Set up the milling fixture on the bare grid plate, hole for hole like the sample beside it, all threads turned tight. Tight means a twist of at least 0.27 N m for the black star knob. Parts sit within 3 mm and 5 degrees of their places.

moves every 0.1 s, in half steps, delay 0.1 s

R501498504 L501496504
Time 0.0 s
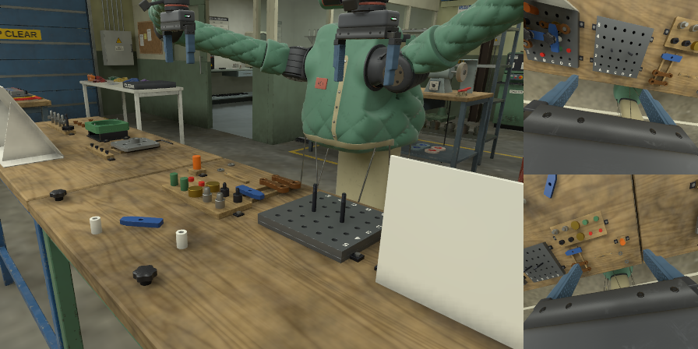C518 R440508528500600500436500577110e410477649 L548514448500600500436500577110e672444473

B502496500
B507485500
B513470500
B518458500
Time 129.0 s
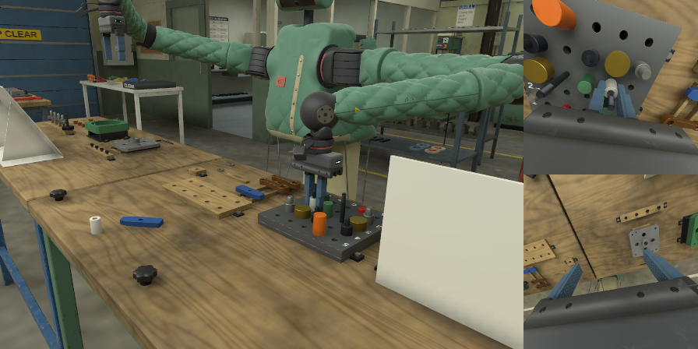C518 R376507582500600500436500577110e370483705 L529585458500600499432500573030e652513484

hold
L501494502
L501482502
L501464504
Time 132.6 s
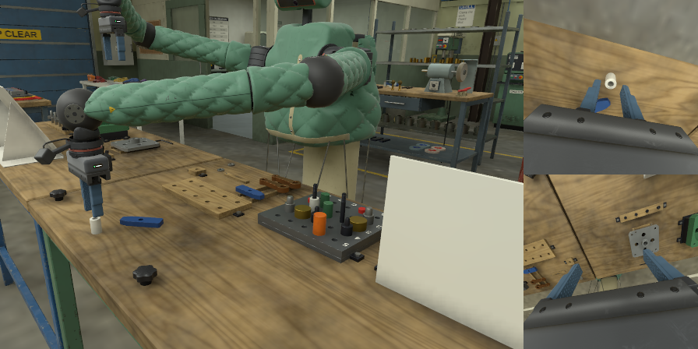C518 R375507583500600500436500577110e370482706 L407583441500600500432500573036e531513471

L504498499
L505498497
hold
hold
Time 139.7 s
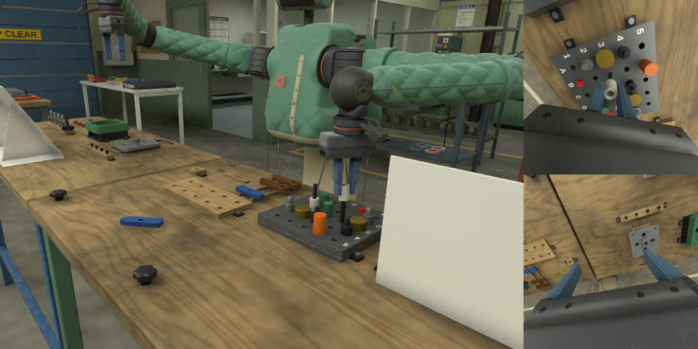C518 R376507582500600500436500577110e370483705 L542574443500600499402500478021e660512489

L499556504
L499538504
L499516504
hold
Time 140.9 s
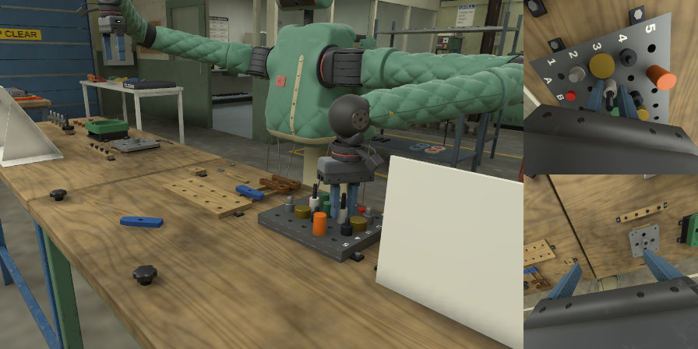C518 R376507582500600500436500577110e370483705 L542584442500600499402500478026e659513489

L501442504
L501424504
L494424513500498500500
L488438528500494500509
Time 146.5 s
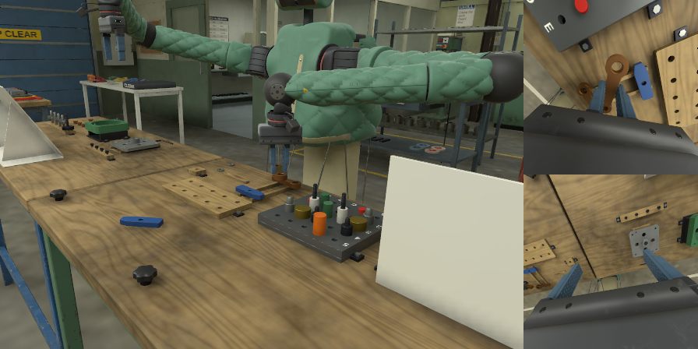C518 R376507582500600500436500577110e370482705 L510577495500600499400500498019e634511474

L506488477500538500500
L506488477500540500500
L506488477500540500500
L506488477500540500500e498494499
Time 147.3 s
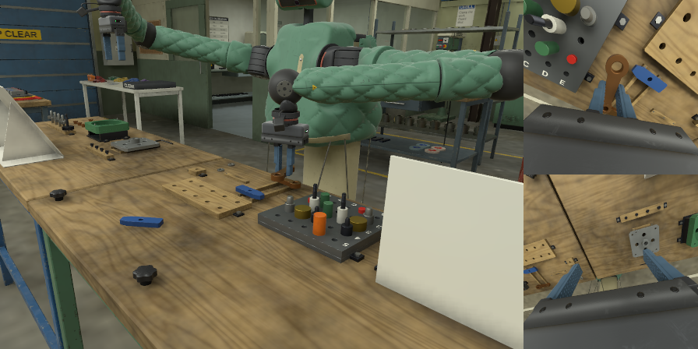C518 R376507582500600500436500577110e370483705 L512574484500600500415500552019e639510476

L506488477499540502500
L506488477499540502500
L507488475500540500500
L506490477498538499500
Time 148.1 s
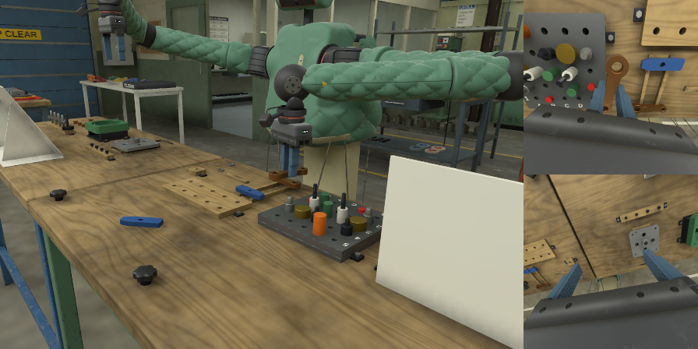C518 R376507582500600500436500577110e370483705 L515571474499600500457500590019e642510478

L506488477498540499500
L506488477498540499500
L506488477500540500500
L506486477500538500500e492494498
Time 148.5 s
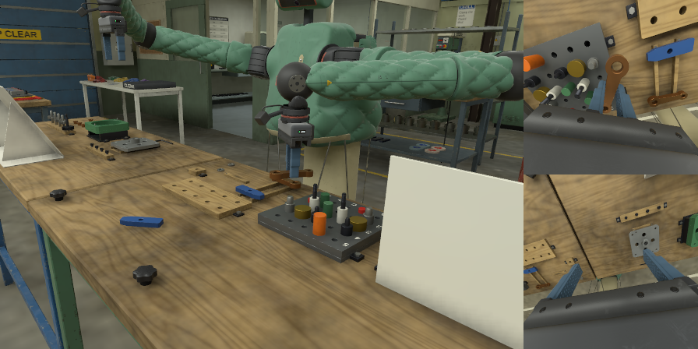C518 R376507582500600500436500577110e370483705 L516570468500600500485500599019e643510478

L506486477500538500500e494492498
L506488477498540501500
L506490479498542499500
L506490479500540500500
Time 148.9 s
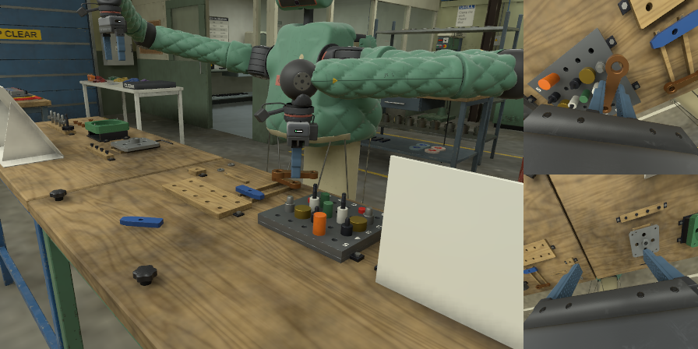C518 R376507582500600500436500577110e370483705 L518568463499600500513500599019e644509479

L504490476500540500500
L506492477500538500500
L506494477500540500500
R501498504 L506498477500540500500
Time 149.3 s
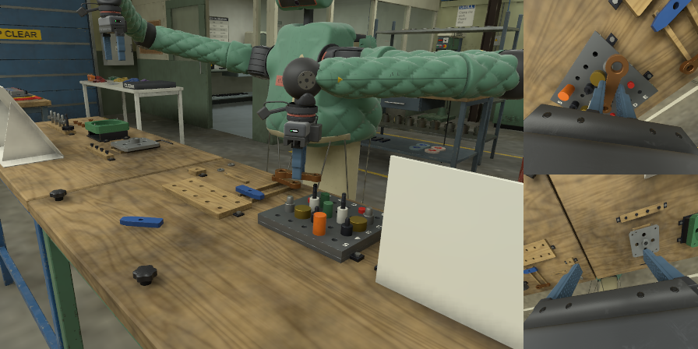C518 R376507582500600500436500577110e370483705 L519568458500600501540500592019e645509479

L506502477498540499500
L506508479498538499500
L505522481499536502500
L505536483499532502500
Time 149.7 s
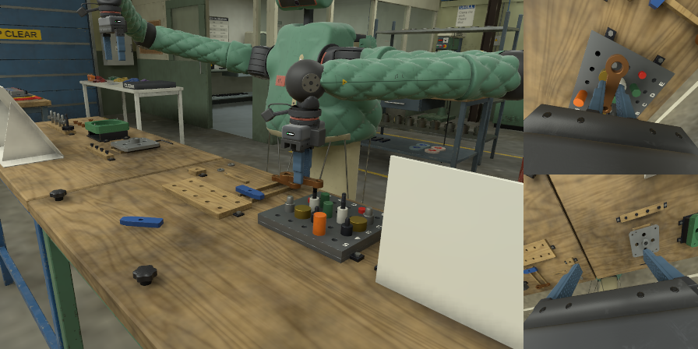C518 R376507582500600500436500577110e370483705 L520570453500600500564500577019e645510479

L505536491500520500500
L502526499
L501512502
hold
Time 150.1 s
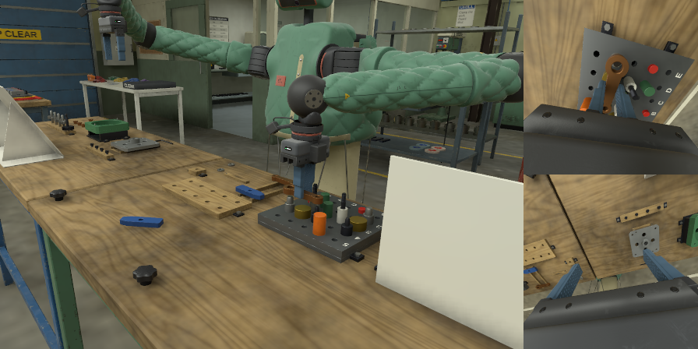C518 R376507582500600500436500577110e370483705 L521577451500600501573500569019e645511479

L499494504
hold
hold
hold
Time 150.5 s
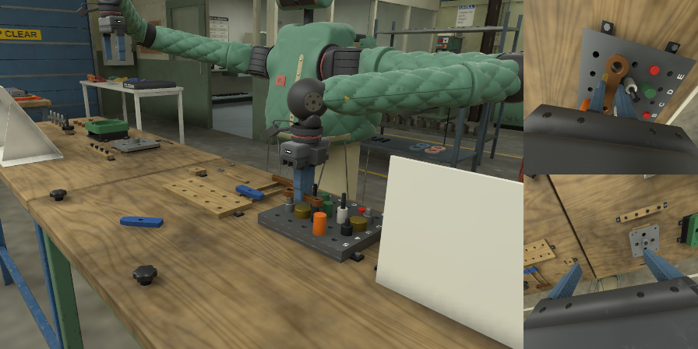C518 R376507582500600500436500577110e370483705 L521578451500600501572500569019e644511479

hold
L501498502
L501500504
L501504504
L501506504
L499508502
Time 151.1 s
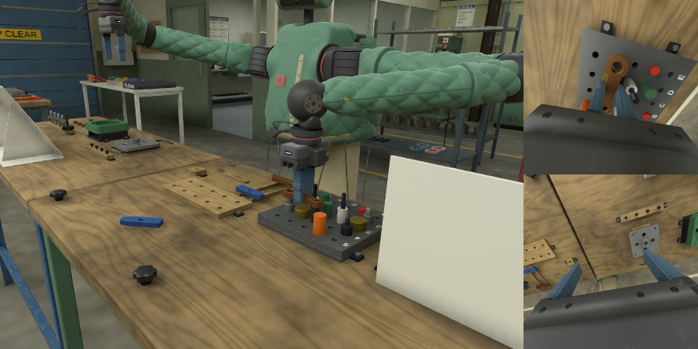C518 R376507582500600500436500577110e370483705 L521579451500600501572500569019e644512479

L499506502
L501506502
L501506502
L501508502
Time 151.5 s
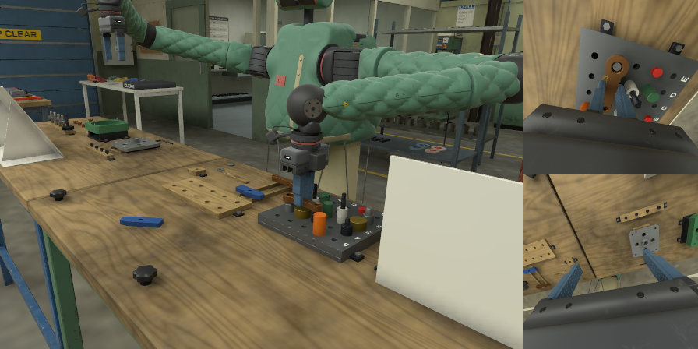C518 R376507582500600500436500577110e370483705 L521581451500600501572500569019e644512479

hold
hold
L499498502500500500510
L499498502500500500507
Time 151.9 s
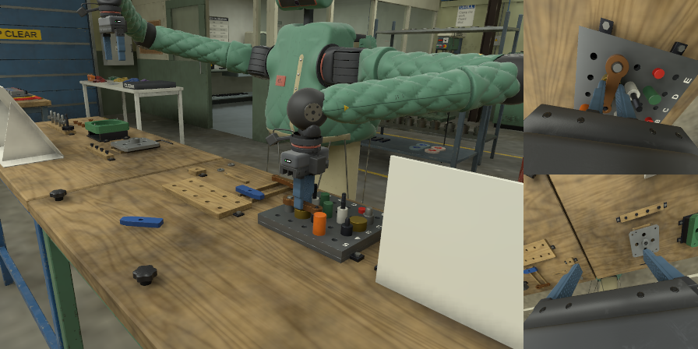C518 R376507582500600500436500577110e370483705 L521583451500600501572500569019e644512479

hold
hold
L501494502
L501484504
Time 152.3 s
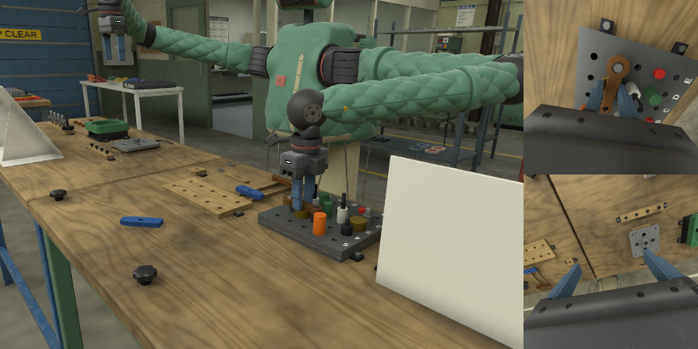C518 R376507582500600500436500577110e370483705 L521583451500600501572500569026e644512479

Re497504487 L501470504e489490495
L501446504
L500426506
L497426524
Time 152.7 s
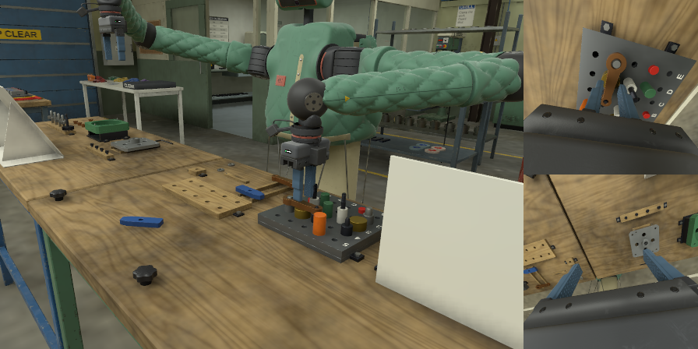C518 R376507582500600500436500577110e370483705 L521574451499600501572500569026e645510479

L498438545500500500508
L496464574
L496482598
L494502610
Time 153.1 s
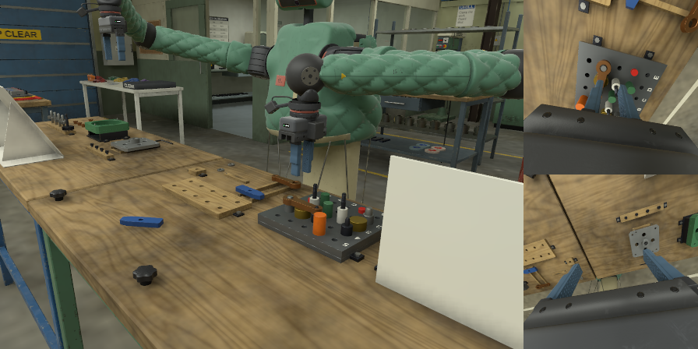C518 R376507582500600500436500577110e370483705 L520566464499600501573500569034e646509480

L493510614500502500500
L493514614
Re497504487 L495516615e475496487
L494516612
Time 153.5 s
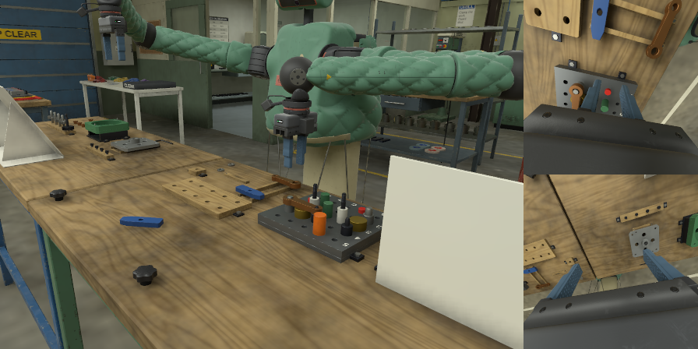C518 R376507582500600500436500577110e370483705 L518569487500600500573500568034e644510479

L494514610
L495524609
L496532605
L495544586500502500500
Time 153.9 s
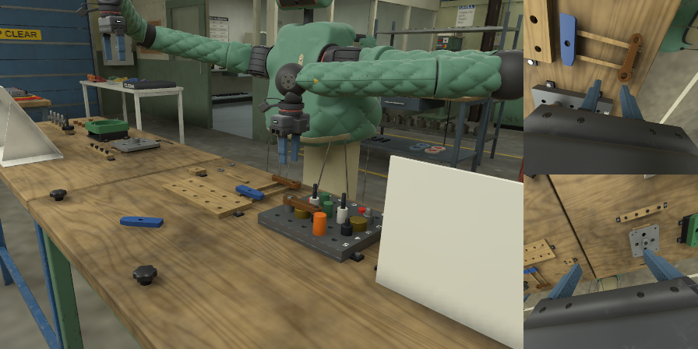C518 R376507582500600500436500577110e370483705 L516574509499600500573500568034e638510476

L497550557
L500544531
L500530515
L500514506
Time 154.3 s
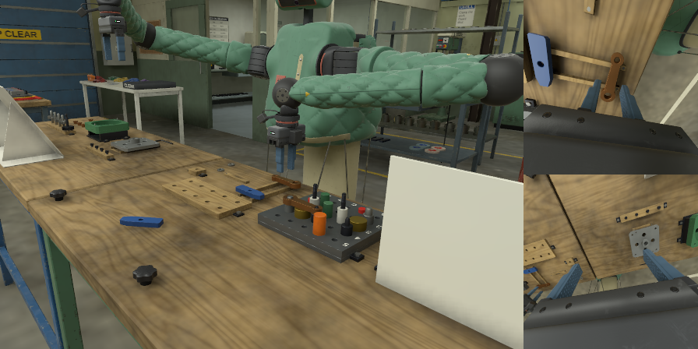C518 R376507582500600500436500577110e370483705 L515583516499600500574500568034e634513474

hold
hold
hold
L501512502e487496494
L501526504
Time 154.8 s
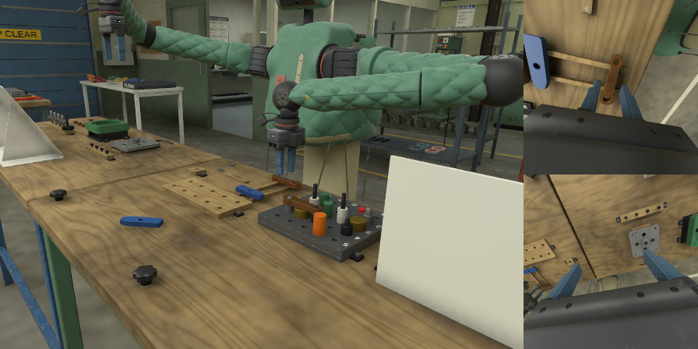C518 R376507582500600500436500577110e370483705 L515584517499600500574500568034e633513474

L501532504
L503528505500500500494
L503516505
L501504504
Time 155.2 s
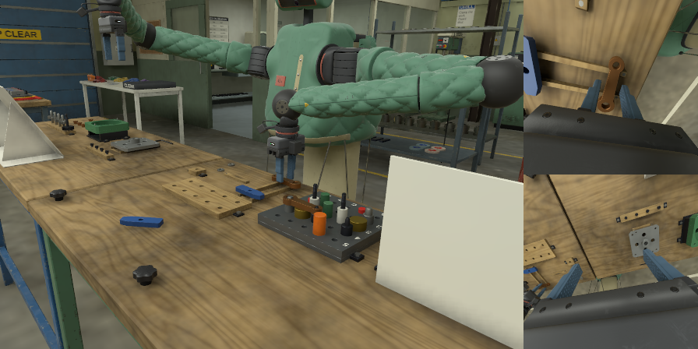C518 R376507582500600500436500577110e370483705 L516591517500600500574500568030e632514473

hold
L499498502
L499498502500500500471
hold
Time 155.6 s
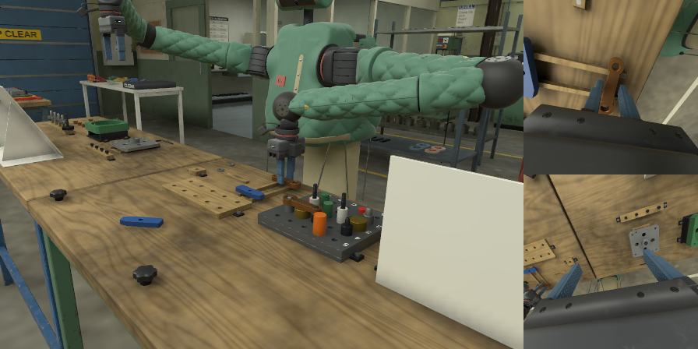C518 R376507582500600500436500577110e370483705 L515591517499600500574500568019e632514473

hold
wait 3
L502484501
L503468497500496500500
L510446478500486500500
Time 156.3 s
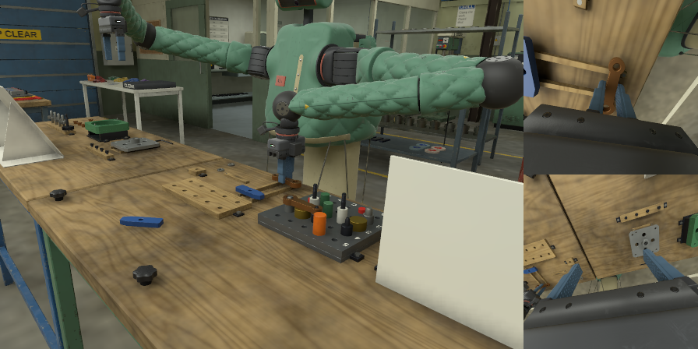C518 R376507582500600500436500577110e370483705 L516589516499600501573500568019e633513474

L517434459500476500500
L523440440500466500500
L527454433500462500500
L527468431498460499500
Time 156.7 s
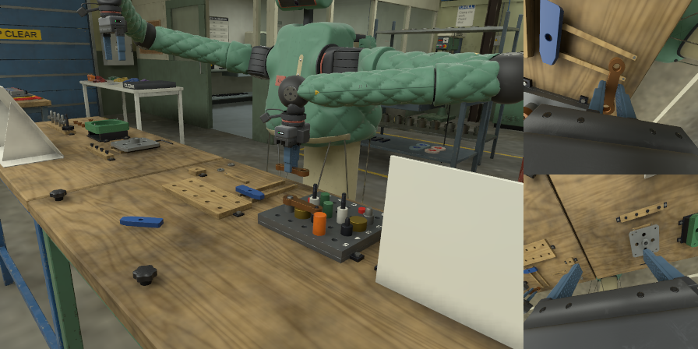C518 R376507582500600500436500577110e370483705 L520578505499600501557500582019e644511479

L525476430498462499500
L526478428498460499500
L527478431500462500500
L527476431500460500500
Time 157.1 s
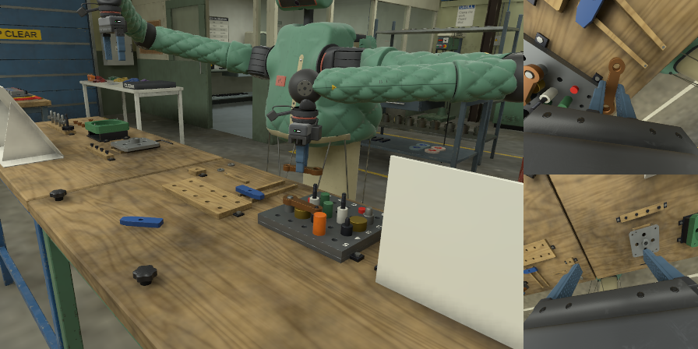C518 R376507582500600500436500577110e370483705 L526574491499600500532500595019e653511484

L527476431500460500500
L527478431498460499500
L528478429498460499500
L527478431501462498500
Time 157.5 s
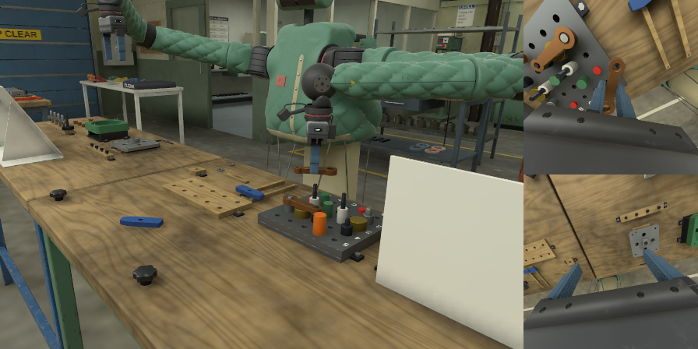C518 R376507582500600500436500577110e370483705 L532570476499600500504500600019e659511488

L527478431500462500500
L527476431498460499500
L527476433498460499500
L527478431500460500500
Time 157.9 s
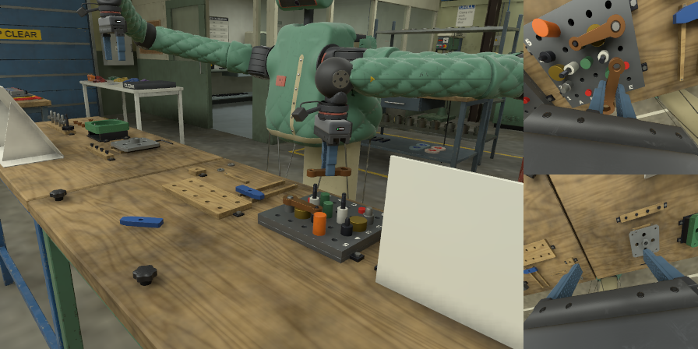C518 R376507582500600500436500577110e370483705 L538566461499600500476500597019e662511491

L527480431500462500500
L527484431498460499500
L527492433498460499500
L527506433500462500500
